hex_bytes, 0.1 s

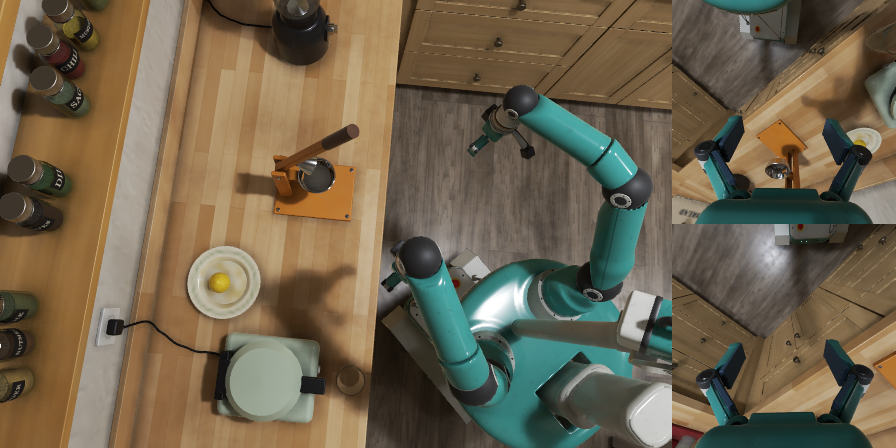R 398 1215 440, 0 100 0, -77 0 -63, 96. L 158 1058 95, 5 100 2, -74 5 -67, 96. Camera 1373, 0 98 18, 100 -1 0

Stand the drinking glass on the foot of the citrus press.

80080080080080080000083A8CE84B8F98466DF000
